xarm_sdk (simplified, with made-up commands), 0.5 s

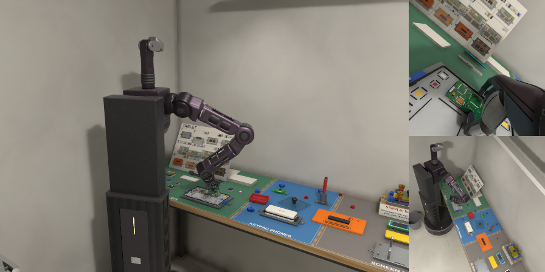R 187 -270 6, 6 5 -100, 94 -34 4, 25, tips 14 14 91, 13 65 91, 5 38 53, -9 36 47, -18 35 43. Base. Camera -1351 -612 754, 94 23 -27, 24 -97 1
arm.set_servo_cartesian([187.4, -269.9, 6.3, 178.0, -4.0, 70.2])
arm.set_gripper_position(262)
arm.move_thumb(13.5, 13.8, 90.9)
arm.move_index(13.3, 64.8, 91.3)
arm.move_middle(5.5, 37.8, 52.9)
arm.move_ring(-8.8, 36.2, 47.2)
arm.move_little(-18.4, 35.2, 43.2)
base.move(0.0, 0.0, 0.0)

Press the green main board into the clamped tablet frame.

arm.set_servo_cartesian([187.9, -270.0, 5.0, 178.0, -4.4, 70.2])
arm.set_gripper_position(326)
arm.move_thumb(13.0, 10.0, 91.0)
arm.move_index(12.5, 69.5, 91.6)
arm.move_ring(-9.0, 36.3, 47.0)
arm.move_little(-18.0, 34.9, 43.5)
